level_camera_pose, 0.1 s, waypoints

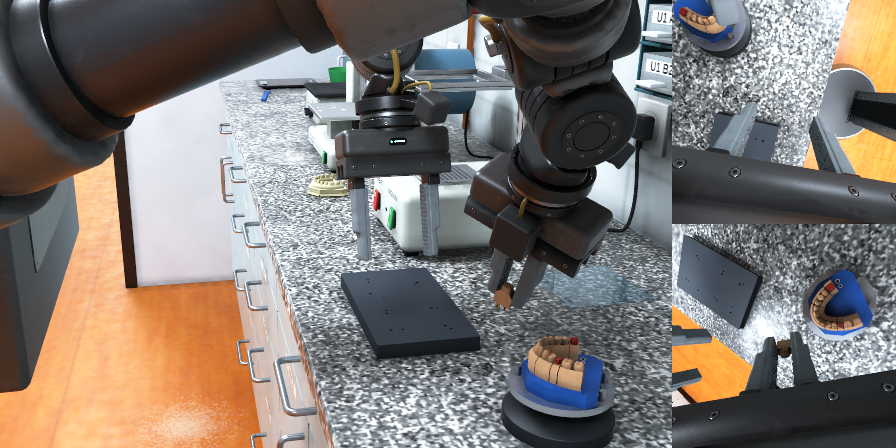R 165 287 669, -7 90 44, 74 34 -58, 16. L 64 277 750, 6 95 -30, -98 0 -21, 60. Camera 429, 0 32 95, 100 0 0
R541572417493590544574534442016 L516569438506595470402500479060

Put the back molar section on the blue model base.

R558574419500599511494510401000 L512567442500600499402500479060
